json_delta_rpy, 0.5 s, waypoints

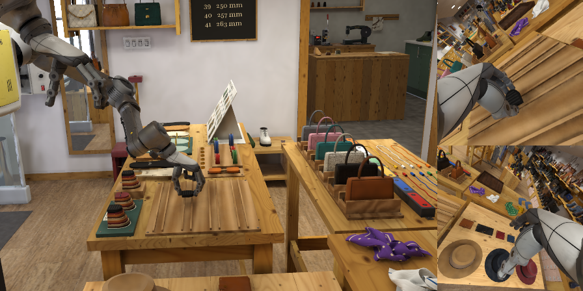R 528 -239 1337, 0 0 -100, 100 0 0, 104, tips 9 -10 133, 25 112 135, 7 113 135, -11 113 131. L 606 281 915, 0 0 -100, -97 -26 0, 37, tips 14 -23 134, 26 -76 135, 6 -75 135, -11 -44 65. Base. Camera 1045 -1108 1521, -22 93 -29, 97 22 -3

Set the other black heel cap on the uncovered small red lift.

{"right": {"position": {"x": -0.7, "y": -0.1, "z": 0.2}}, "left": {"position": {"x": -82.0, "y": -30.7, "z": 49.9}, "rotation": {"roll": 0.0, "pitch": 0.1, "yaw": 0.0}, "grip": 0.22, "thumb": {"thumb_x": 0.7, "thumb_y": -10.1, "thumb_z": -2.2}, "index": {"index_x": -0.7, "index_y": 5.5, "index_z": -1.0}, "middle": {"middle_x": -0.1, "middle_y": 4.7, "middle_z": -1.4}, "ring": {"ring_x": 0.0, "ring_y": -1.6, "ring_z": -4.0}}, "base": {"forward": -0.2, "left": 0.3, "turn_left": 0.0}}
